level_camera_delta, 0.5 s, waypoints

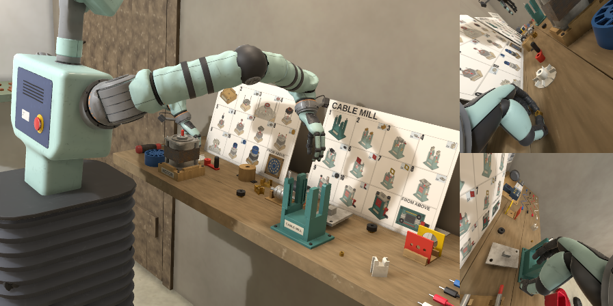R 258 436 1342, 0 100 0, 24 0 -97, 42, tips 13 12 104, 17 66 105, 3 66 105. L -111 614 1845, 0 100 0, -85 0 52, 2, tips 14 -27 90, 15 -47 92, 5 -37 62. Base. Camera 612, 2 32 95, 100 -6 0

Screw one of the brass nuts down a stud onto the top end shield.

R500500500500500500499t500500500i500500500m500501500 L500490500500500501498t501495498i501505498m500500494 B500501500
